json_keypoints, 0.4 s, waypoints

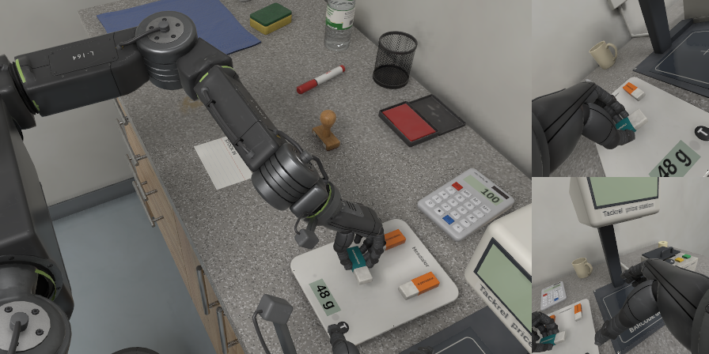R 414 -355 194, 60 50 -63, 69 -72 7, 81, tips 13 -10 103, 18 89 104, 3 90 105, -11 90 102, -24 88 86. L 523 -191 57, 3 -23 -97, -96 27 -9, 17, tips 12 -20 105, 18 -50 106, 4 -49 106, -11 -48 102, -23 -44 92. Camera 198 -517 725, 30 60 -74, 89 -45 0
{"right": {"points": [342.7, -415.4, 269.2, 379.7, -318.7, 190.4, 448.8, -391.4, 197.8], "thumb": [12.5, -10.4, 103.3], "index": [17.8, 89.0, 104.3], "middle": [3.3, 89.6, 105.3], "ring": [-10.6, 89.9, 102.2], "little": [-23.7, 87.8, 85.8]}, "left": {"points": [519.8, -164.2, 174.3, 505.5, -186.2, 55.7, 541.0, -196.3, 59.1], "thumb": [12.4, -19.7, 104.6], "index": [17.8, -49.9, 105.6], "middle": [3.7, -49.0, 105.8], "ring": [-10.9, -48.0, 102.5], "little": [-23.1, -44.4, 92.0]}}

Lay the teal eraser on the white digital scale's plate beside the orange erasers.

{"right": {"points": [342.8, -415.1, 269.1, 379.8, -318.4, 190.3, 449.0, -391.1, 197.8]}, "left": {"points": [522.9, -185.9, 164.0, 514.5, -210.7, 46.4, 535.4, -218.0, 48.5], "thumb": [11.8, -37.1, 99.8], "index": [16.7, -40.6, 102.5], "middle": [3.9, -43.8, 103.8], "ring": [-9.9, -44.7, 101.5]}}
